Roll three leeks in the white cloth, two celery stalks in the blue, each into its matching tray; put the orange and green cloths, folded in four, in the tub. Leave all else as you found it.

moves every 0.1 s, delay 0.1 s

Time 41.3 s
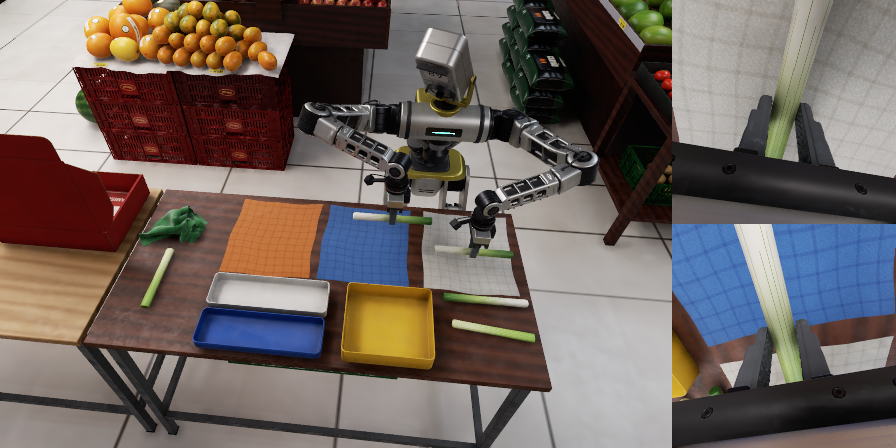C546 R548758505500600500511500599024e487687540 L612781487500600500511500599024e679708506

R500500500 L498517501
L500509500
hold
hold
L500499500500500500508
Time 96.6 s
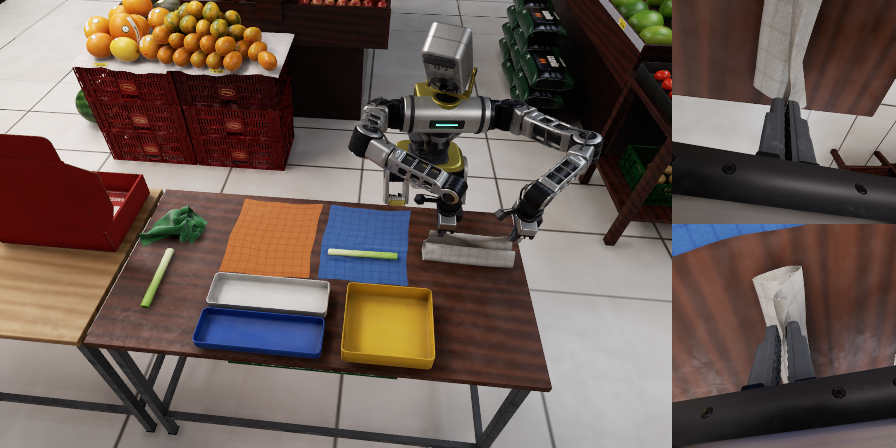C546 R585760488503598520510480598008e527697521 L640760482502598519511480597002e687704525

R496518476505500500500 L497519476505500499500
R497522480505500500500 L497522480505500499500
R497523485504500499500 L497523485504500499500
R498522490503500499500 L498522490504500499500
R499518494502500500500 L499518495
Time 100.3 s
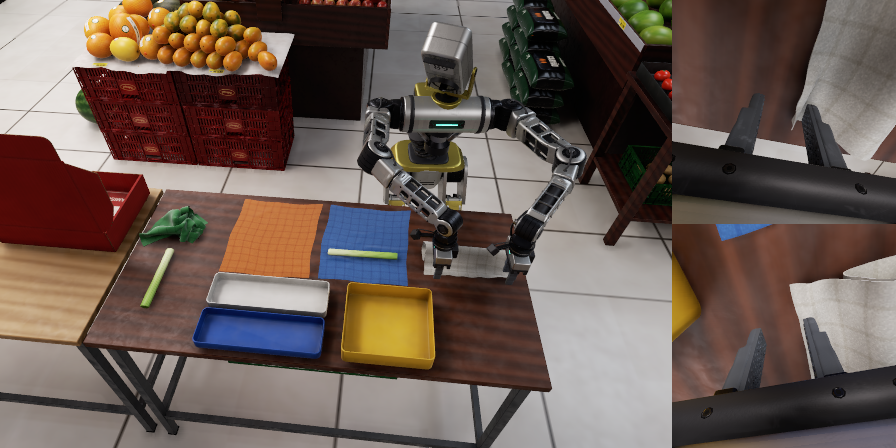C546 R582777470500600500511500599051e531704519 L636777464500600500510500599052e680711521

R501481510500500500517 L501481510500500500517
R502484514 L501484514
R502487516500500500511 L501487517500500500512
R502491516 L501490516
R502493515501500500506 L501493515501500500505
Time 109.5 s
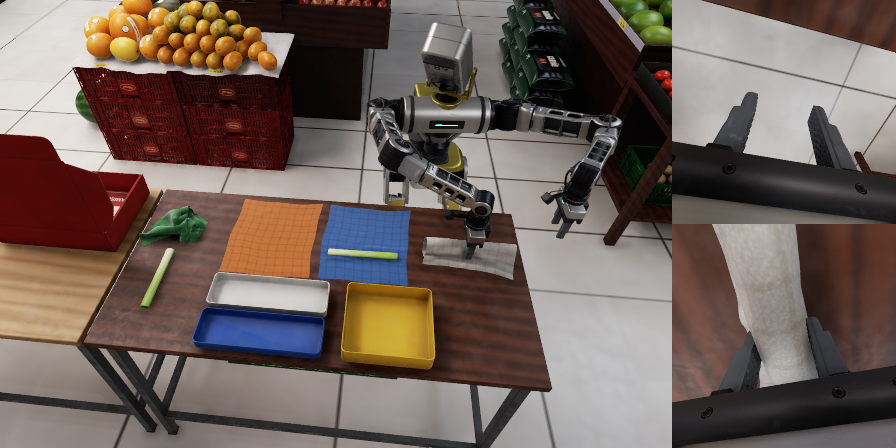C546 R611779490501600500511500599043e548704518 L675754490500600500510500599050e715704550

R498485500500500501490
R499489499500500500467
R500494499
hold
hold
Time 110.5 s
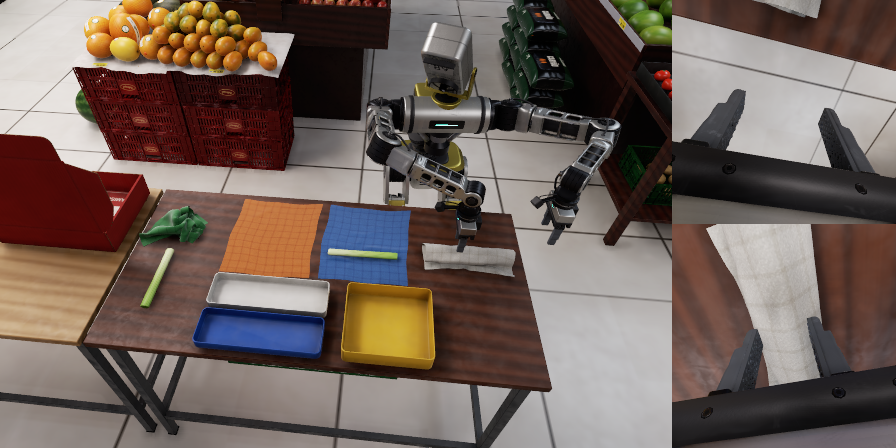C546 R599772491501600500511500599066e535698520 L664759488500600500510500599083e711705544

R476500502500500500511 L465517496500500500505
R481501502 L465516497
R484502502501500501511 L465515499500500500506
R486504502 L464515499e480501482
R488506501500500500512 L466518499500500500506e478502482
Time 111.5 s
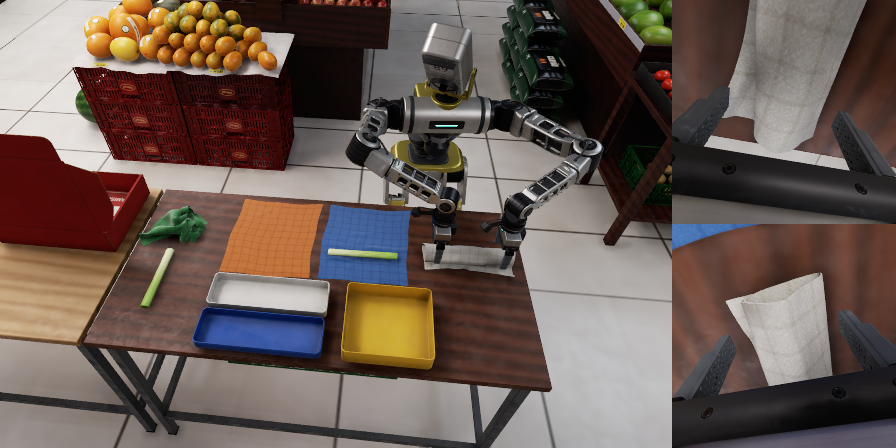C546 R585782492500600500511500599100e524702521 L637783487500600500510500599100e694713528

R500517500e503506498 L500515500
R500509500e503501499 L500508500
hold
hold
hold
hold
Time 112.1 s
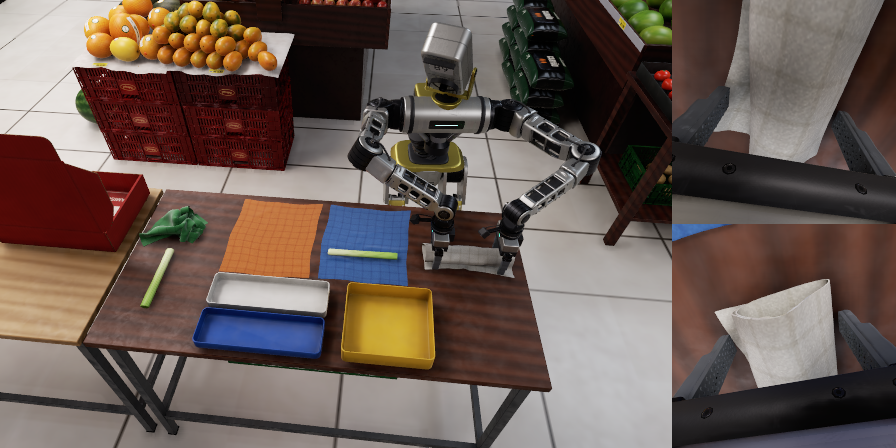C546 R585787492500600500511500599100e525703520 L637787487500600499510501599100e694715528

R500500500500500500487 L500500500500500500487
hold
hold
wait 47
R500500500500500500487 L500500500500500500490
L500500500500500500490
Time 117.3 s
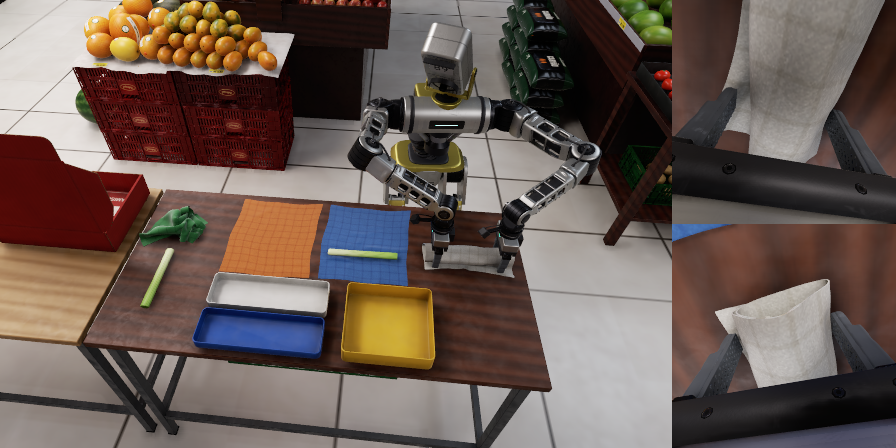C546 R585787492500600500511500599083e525703520 L637787487500600499510501599078e694715528

L500500500500500500496
hold
hold
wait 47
R500500500500500500495 L500500500500500500496
hold
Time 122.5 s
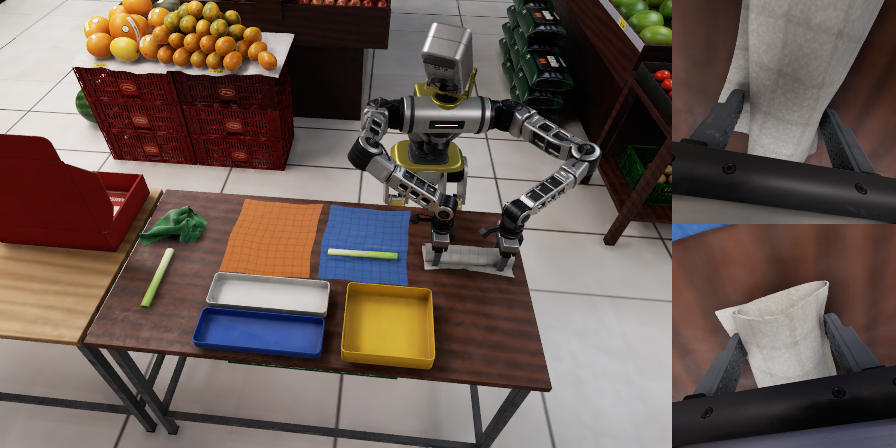C546 R585787492500600500511500599074e525703520 L637787487500600499510501599074e694715528

L500501500
hold
R500501500500500500496 L500501500500500500495
hold
hold
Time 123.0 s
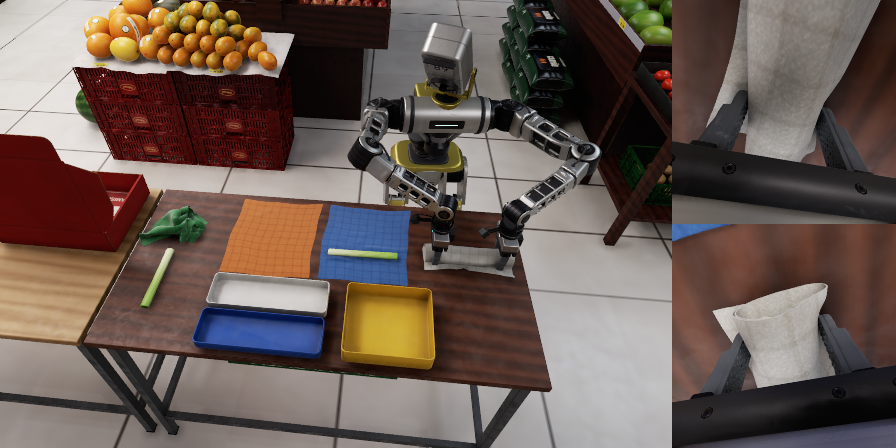C546 R585787492500600500511500599065e525704520 L637787487500600499510501599065e694715528

hold
R500501500500500500496 L500500500500500500496
L500501500
hold
hold
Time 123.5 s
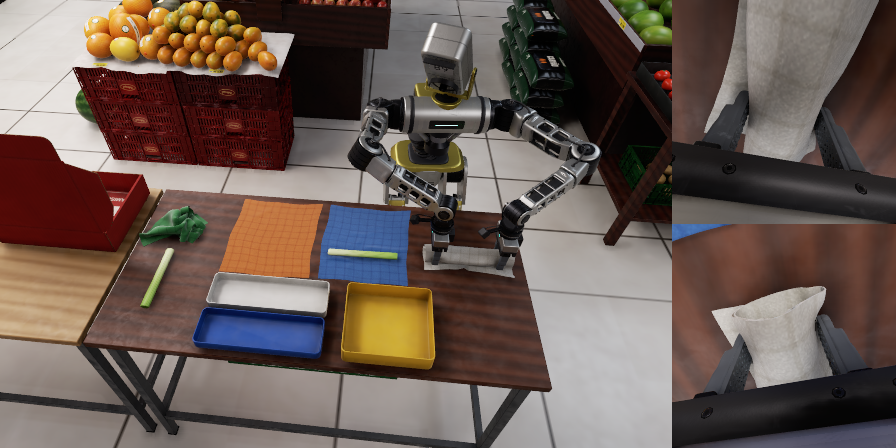C546 R585787492500600500511500599062e525704520 L637787487500600499510501599061e694715528

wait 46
R500501499500500500495 L500500500500500500495
L500501500
hold
hold
R500501500500500500496 L500501500500500500496
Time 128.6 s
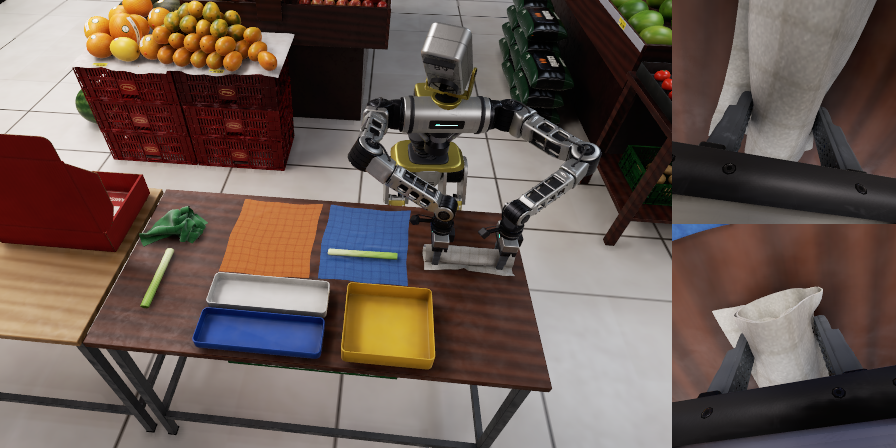C546 R585788492500600500511500599057e526704520 L637787487500600499510501599057e694715528

hold
L500502500
hold
R500501500500500500493 L500502500500500500494
R500502500
hold
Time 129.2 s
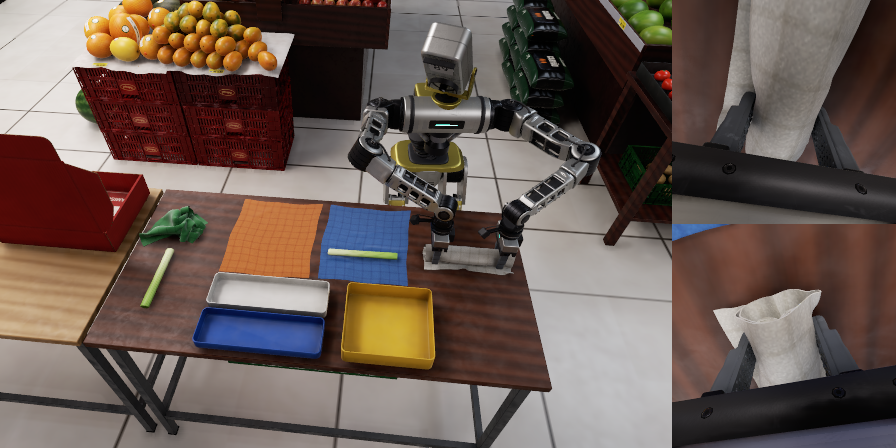C546 R585788492500600500511500599053e526704520 L637787487500600499510501599053e694715528

hold
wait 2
R500498500500500500510 L500500499501500500510
R500495500500500500508 L500497499501500500508
R500492500 L500493499
R500491500500500500497 L500490500
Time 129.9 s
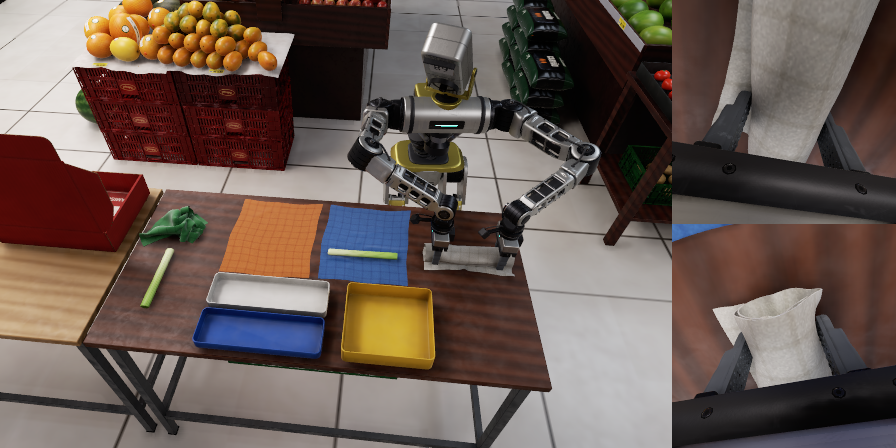C546 R585786492500600500511500599061e525703520 L637787487500600500510500599061e694715528

R500491500 L500490500
R501492500 L500491500
R501495500 L500495500500500500497
R500498500
hold
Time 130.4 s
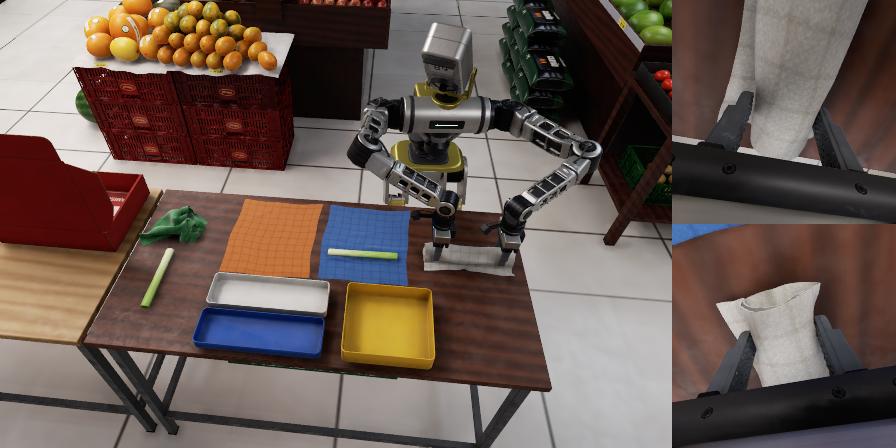C546 R585782492500600500511500599058e525701521 L637783487499600500510500599058e694713528

R500500500500500500503 L500500500
R500500500500500500492 L500500500500500500492
hold
hold
hold
R500500500500500500490 L500500500500500500490
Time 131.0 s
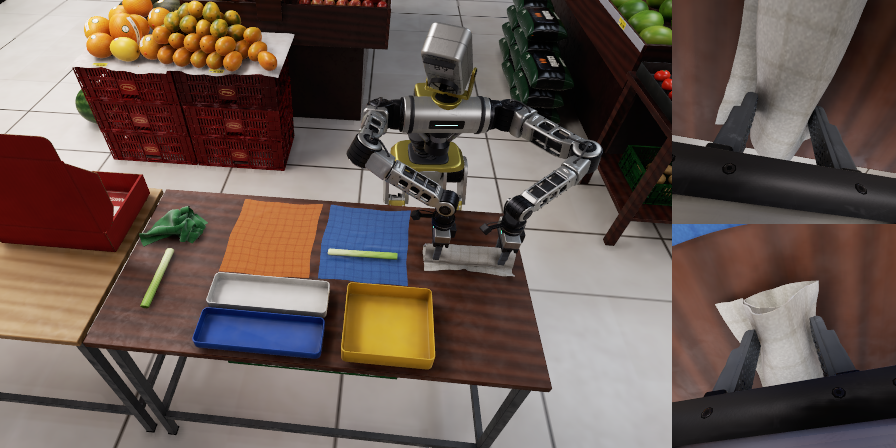C546 R585782492500600500511500599050e525701521 L637783487500600500510500599050e694713528

hold
hold
R500501500500500500490 L500502500500500500490
hold
hold
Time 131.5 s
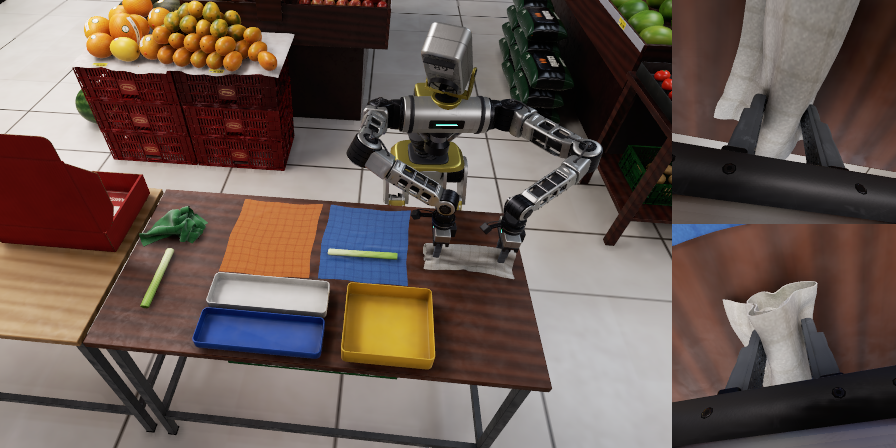C546 R585782492500600500511500599032e525701521 L637782487499600499510501599035e694713528

hold
R500503500500500500490 L500504501500500500490
R500503500500500500490 L500504501500500500490
R499504499500500500490 L500505501501500500490
L500505501501501500490
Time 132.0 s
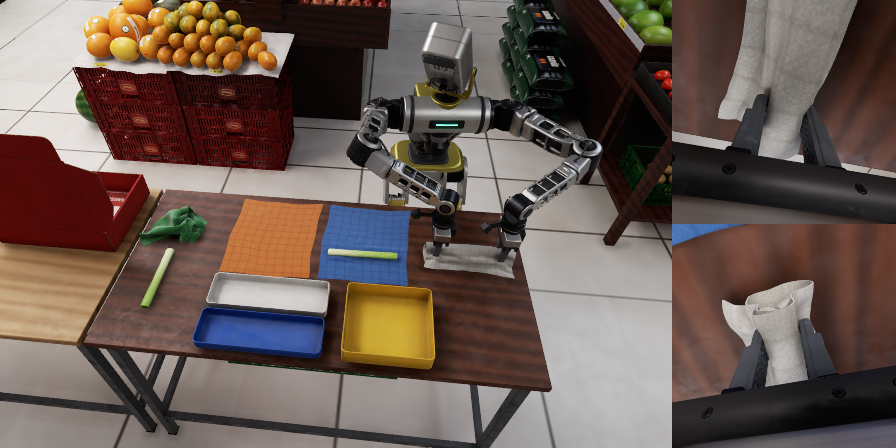C546 R586781492500600500511500599030e525701521 L637781487499600499510501600032e694712528

L500504501501501499490
hold
L500504501501500500500
hold
hold
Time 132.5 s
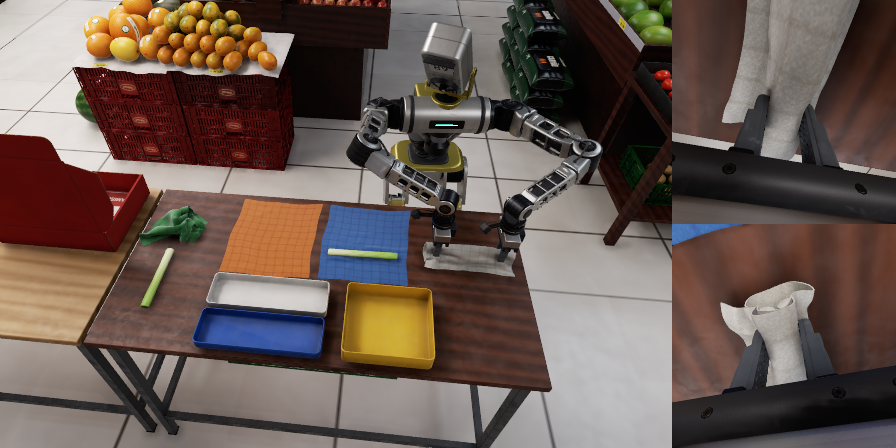C546 R586781492500600500511500599029e524701521 L637782486500600499510501599029e694712528

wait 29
R499502500 L501502501
R499500500 L501500501
R499498500 L500497501
R499495500 L500495501
R499493500 L500493500
R499492499 L501492500
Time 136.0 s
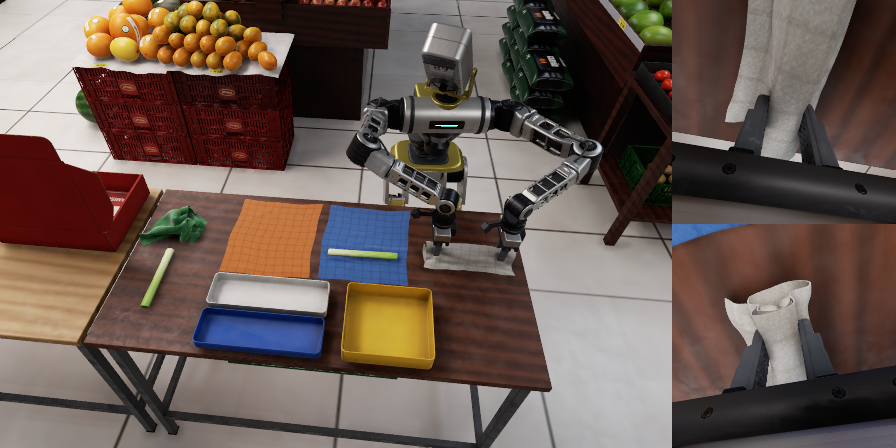C546 R585780492500600500511500599029e524700521 L636781487500600500510500599029e694712528

R500493499 L501492500
R500493500 L501492500
R499492500 L501492500
R499492500 L500493500
R499493500 L501494500
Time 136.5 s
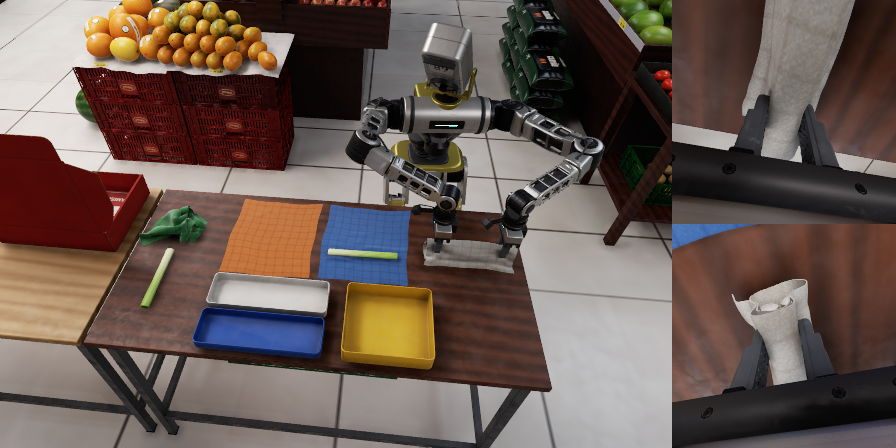C546 R585776492500600500510500599029e524698522 L637776487500600500511500599029e695710528

R499494499 L501494500
R499495499 L501495501
R499497500 L501496500
L501498500
hold
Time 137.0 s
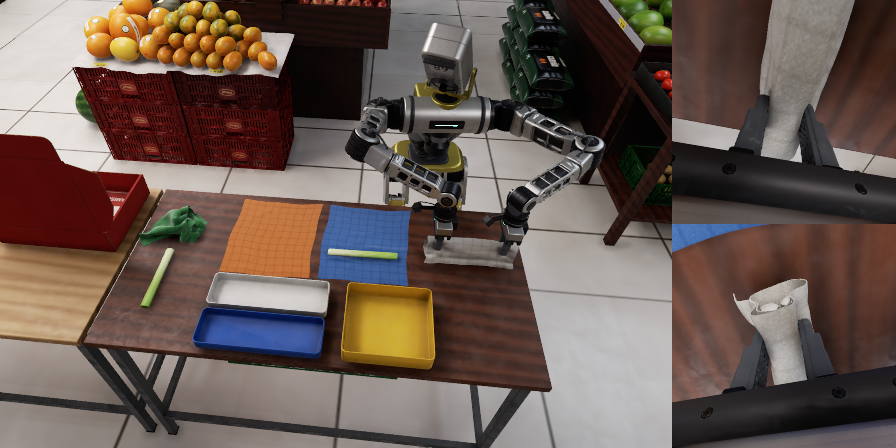C546 R585773492500600500510500599029e523697522 L636774487499600500510500599029e695709529

hold
hold
hold
hold
R499495500 L501495500
R499490500 L501490500
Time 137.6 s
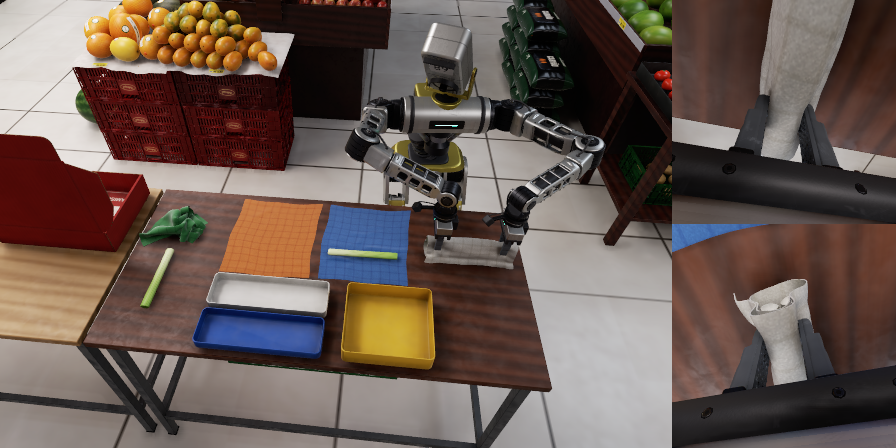C546 R585773492500600500510500599029e523697522 L636773487500600500510500599029e695709529

R499485500 L501485500
R499483499 L501483500
R500481499 L501482500e500488502
R500481500 L501482500
R499483500 L500483500
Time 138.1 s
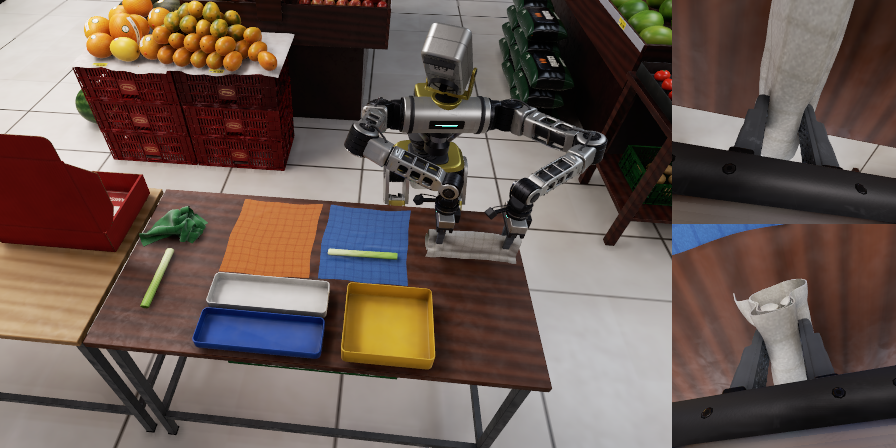C546 R586765492500600500510500599029e522694523 L637765487499600500510500599029e695705529

R499486500 L500485500
R500489500 L501489500
R500491500 L501492500
L500495500
hold
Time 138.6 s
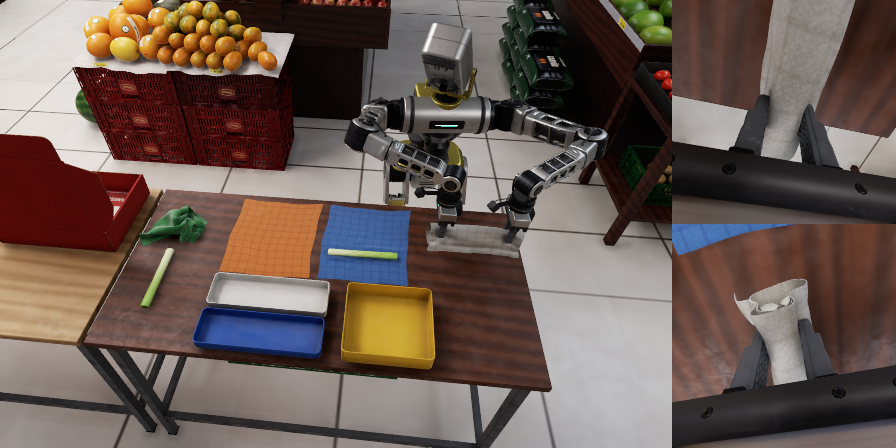C546 R586759492500600500510500599029e522691525 L637759487500600500510500599029e695702530

hold
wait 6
B499500500
B497500500
B495500500
B494500500
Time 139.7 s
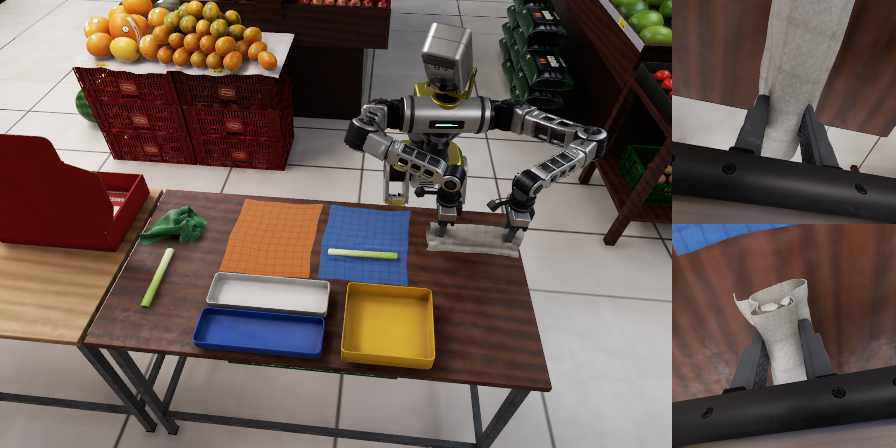C546 R585759493500600500510500599029e522691526 L636759488500600500510500599029e695702531

B493500500
B492500500
B491500500
B490500500
B490500500
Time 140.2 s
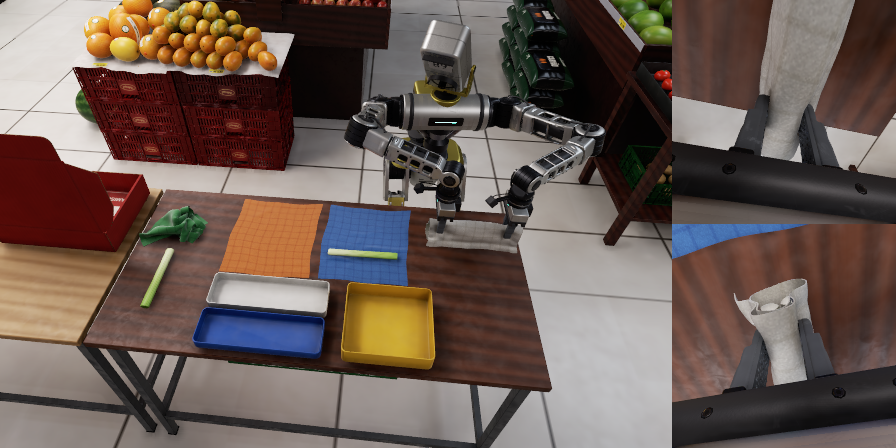C546 R586759497500600500510500599029e522691529 L637759492500600500510500599029e695702534

B490500500
B490500500
B491500500
B492500500
B493500500
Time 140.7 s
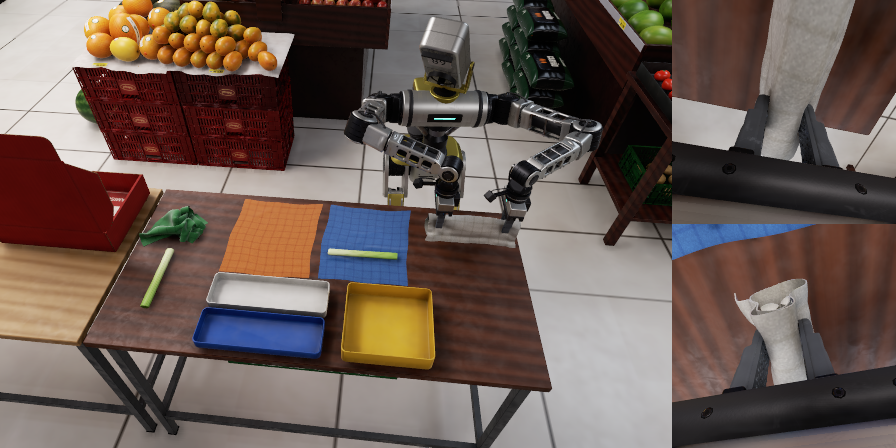C546 R586759503500600500510500599029e522691536 L637759498500600500510500599029e695702541

B493500500
B495500500
B497500500
L501500500500500500500 B498500500
hold
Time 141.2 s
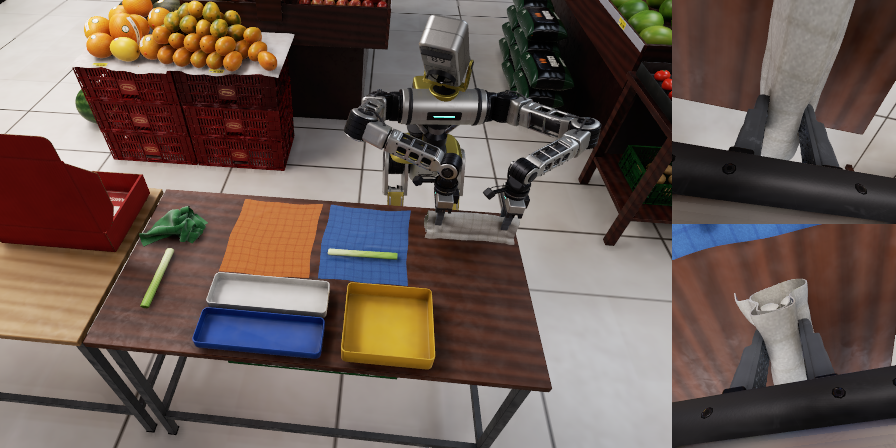C546 R586759505500600500510500599029e522691538 L637759500500600500510500599029e695702543

R499499500 B499500500
L500499500 B497500500
B495500500
B494500500
B493500500
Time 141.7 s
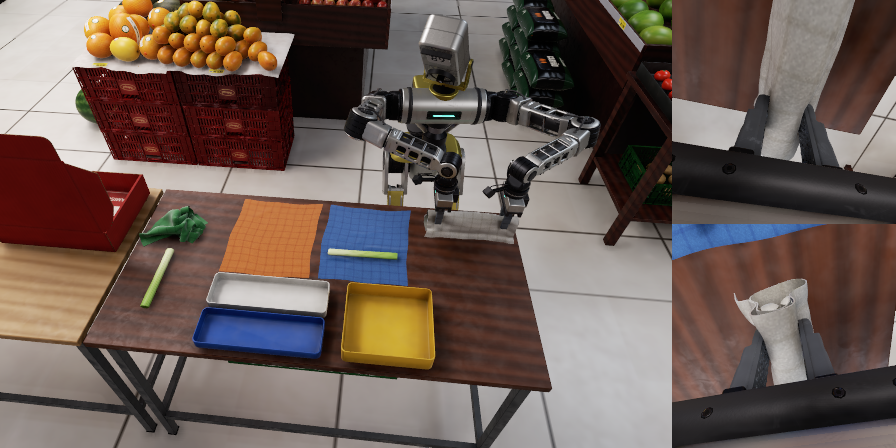C546 R586759507500600500510500599029e522691539 L637759502500600500510500599029e695702544

B492500500
B491500500
B490500500
B490500500
B490500500
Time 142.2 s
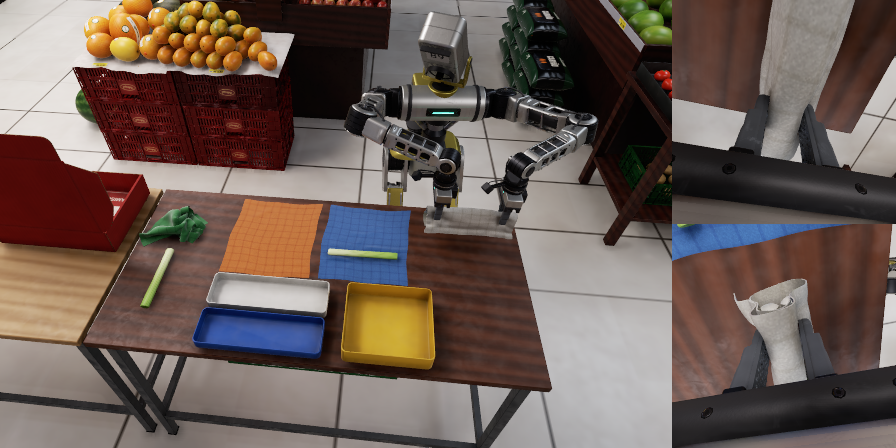C546 R586759512500600500510500599029e522691544 L637759507500600500510500599029e695702549

B490500500
B491500500
B492500500
B492500500
B493500500
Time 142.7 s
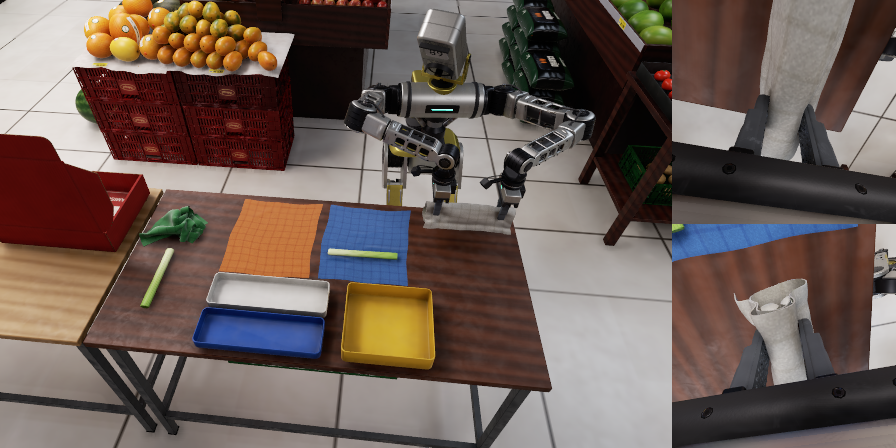C546 R586759517500600500510500599029e522691550 L637759512500600500510500599029e695702555

B495500500
B497500500
hold
hold
B498500500
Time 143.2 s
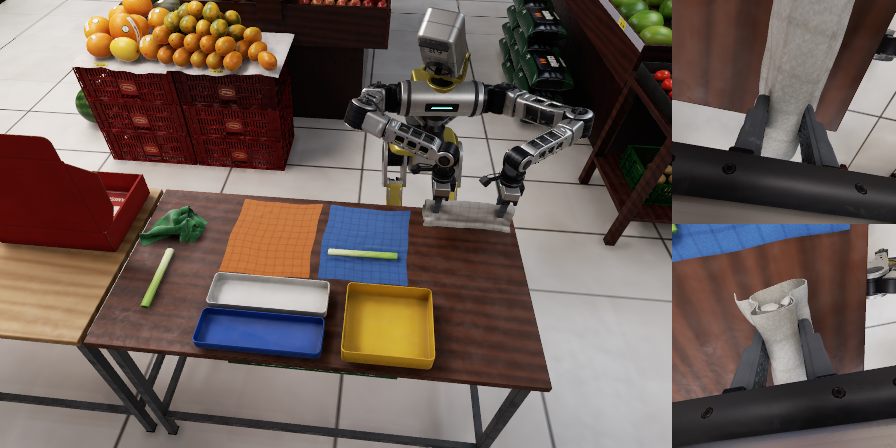C546 R586759519500600500510500599029e522691551 L637759514500600500510501599029e695702557

B496500500
B495500500
B494500500
B493500500
B492500500
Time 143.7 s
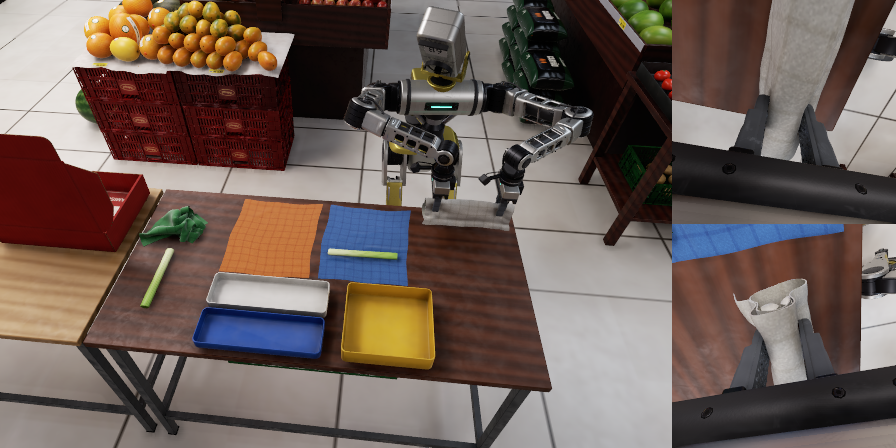C546 R586759522500600500510500599029e522691554 L637759516500600500510500599029e695702560

B491500500
B490500500
B490500500
B490500500
B490500500
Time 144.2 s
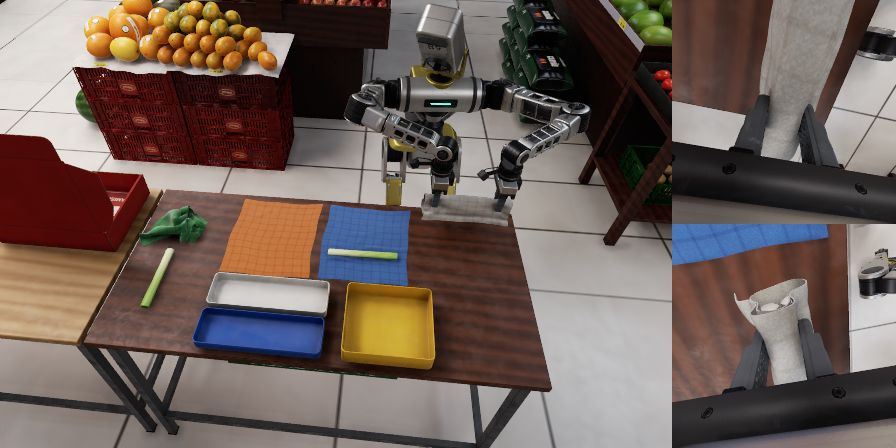C546 R586759527500600500510500599029e523691560 L637759522500600500510500599029e695702565

B491500500
B492500500
B493500500
B494500500
B495500500
